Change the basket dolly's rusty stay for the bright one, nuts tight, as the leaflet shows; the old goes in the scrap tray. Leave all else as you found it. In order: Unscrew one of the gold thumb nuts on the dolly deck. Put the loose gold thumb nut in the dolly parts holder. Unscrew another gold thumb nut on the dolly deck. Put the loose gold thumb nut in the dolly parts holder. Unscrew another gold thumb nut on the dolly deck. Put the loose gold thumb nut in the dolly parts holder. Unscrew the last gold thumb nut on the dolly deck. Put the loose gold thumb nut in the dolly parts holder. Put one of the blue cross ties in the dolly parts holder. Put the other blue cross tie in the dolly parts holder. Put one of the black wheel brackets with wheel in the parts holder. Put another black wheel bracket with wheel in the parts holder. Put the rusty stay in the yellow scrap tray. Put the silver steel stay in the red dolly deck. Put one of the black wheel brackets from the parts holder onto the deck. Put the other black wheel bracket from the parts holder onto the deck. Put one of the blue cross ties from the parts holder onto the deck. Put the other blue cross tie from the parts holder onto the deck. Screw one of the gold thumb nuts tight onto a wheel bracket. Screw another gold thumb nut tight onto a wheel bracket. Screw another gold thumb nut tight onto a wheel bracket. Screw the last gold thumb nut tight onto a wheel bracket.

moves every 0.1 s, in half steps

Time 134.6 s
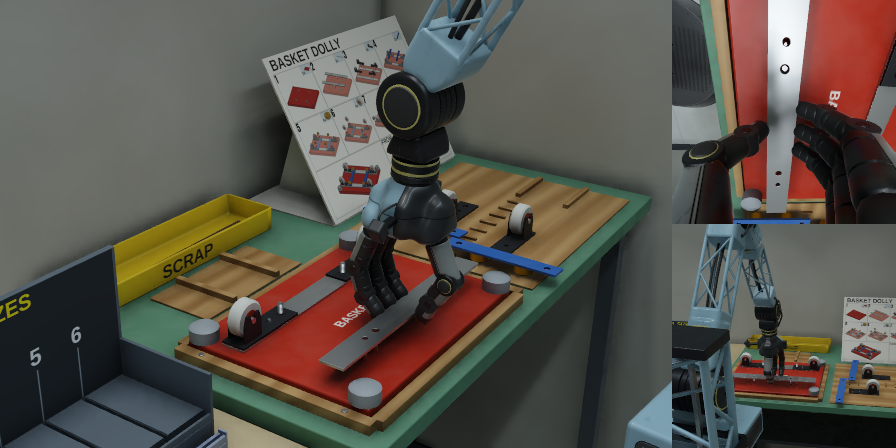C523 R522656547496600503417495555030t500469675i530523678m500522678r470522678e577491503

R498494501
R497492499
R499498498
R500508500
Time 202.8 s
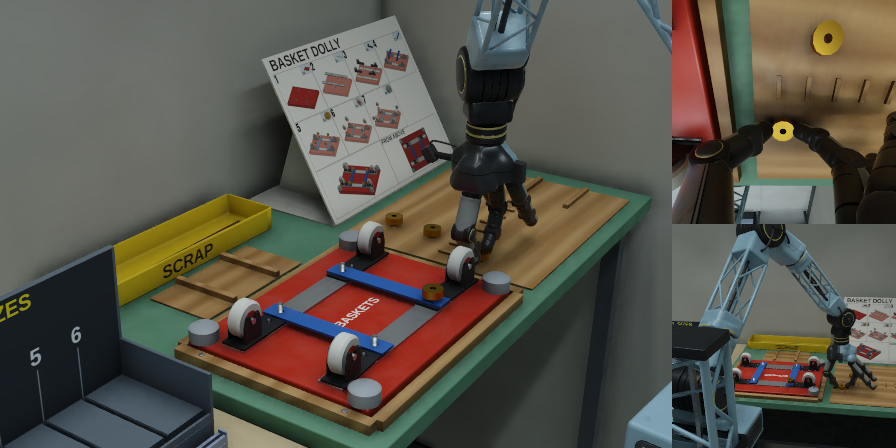C523 R556664607502600503556496583023t500474675i530621660m500521677r470617663e566510527

R500478500i500492506m500485494r500494505
R500472500t500511497i500492506m500485495r500494504
R500478500i500492506r500494504
Ri500492505r500495504
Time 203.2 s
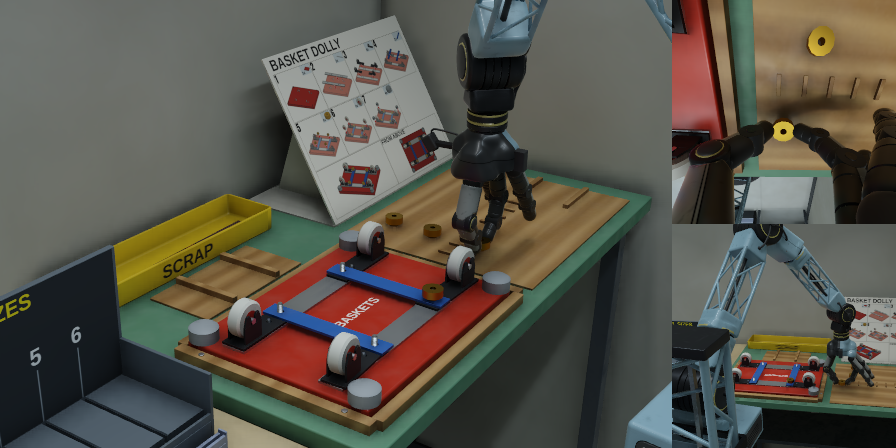C523 R556660607502600503556496583022t500475675i530613667m500521677r470611668e567508525

Ri500492505r500493504
Ri500492505m500484494
R500494500i500492505
R497468497500498500500i500493504r500495502
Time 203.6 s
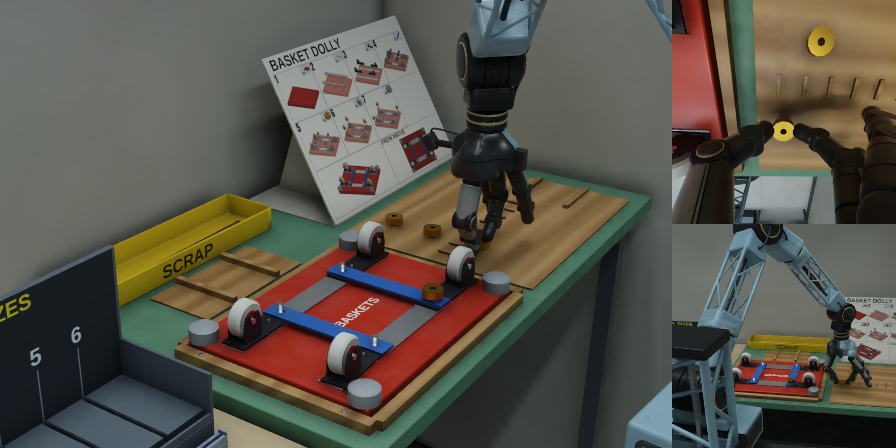C523 R556659608502600503556496583022t500475675i530602674m500521677r470603672e567508525

R494438489500494500500r500495503
R481416464500476500500r500495503
R465416438500458500500i500498501r500495502
R447440411500450500500r500498500
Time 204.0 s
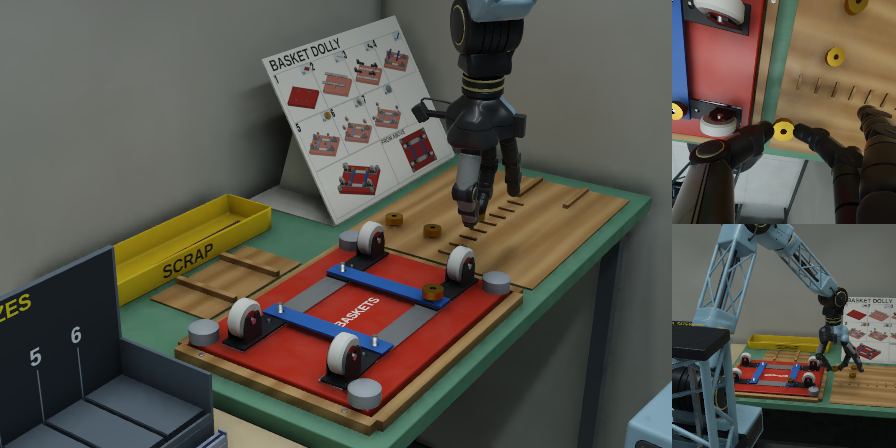C523 R552645601501600504542496591022t500475675i530599675m500521677r470597676e573498514

R438470390498448501500r500499500
R433492384497448499500r500498501
R431498382497448499500
R431500382498448501500
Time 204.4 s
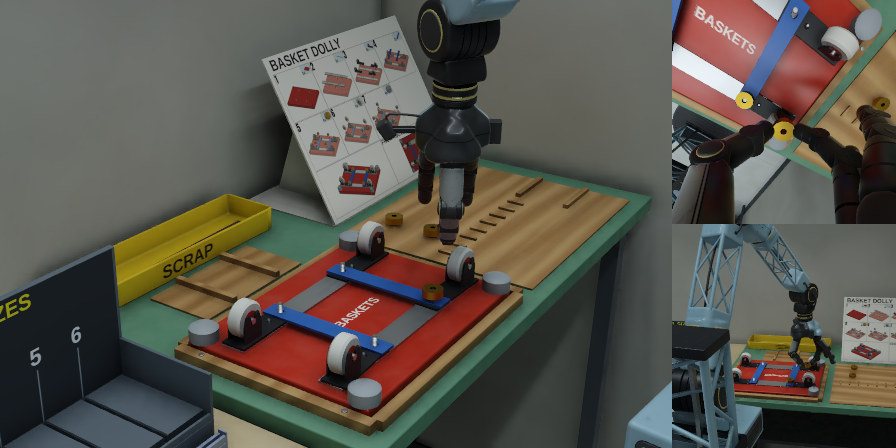C523 R537641575500600504502496600022t500475675i530598676m500521677r470595676e576491501

R431500382498450501500
R433500382500450500500
R433500382500448500500
R433502382498448501500
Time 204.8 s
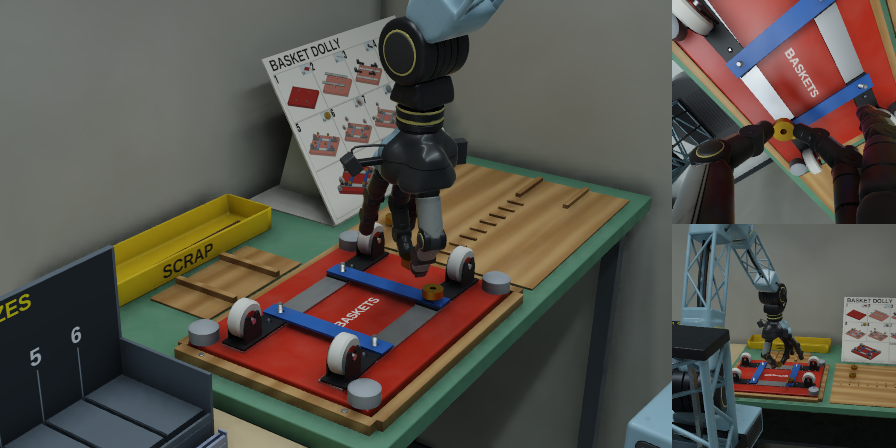C523 R523641550499600504465495594022t500475675i530598676m500521677r470594677e577487491

R435506387498450501500
R445530405498450501500
R458552428498454501500
R478560461497472499500
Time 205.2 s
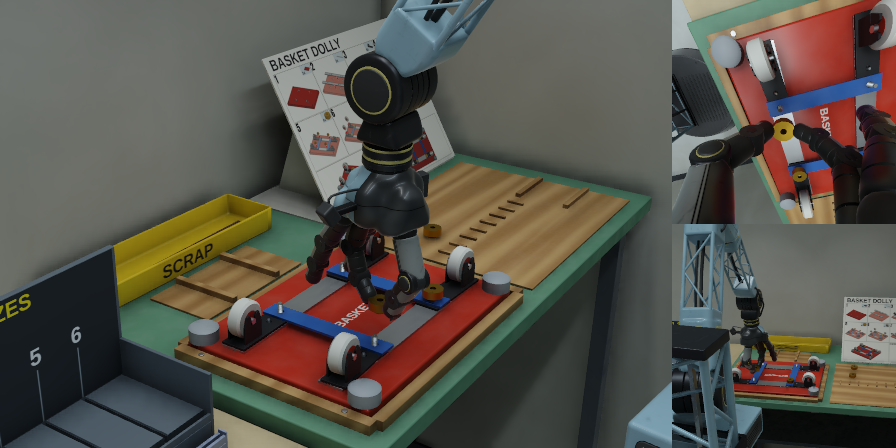C523 R513648532498600503436496577022t500475675i530598676m500521677r470594677e574487487

R491550486
R499528498
hold
hold
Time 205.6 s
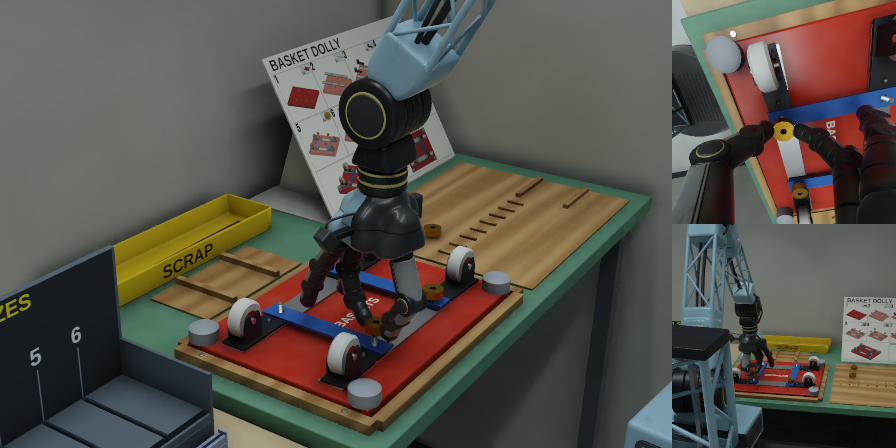C523 R512653531498600503435497576022t500475675i530598676m500521677r470594677e569490489

hold
R499498498499500503500
R497498497
R499504498
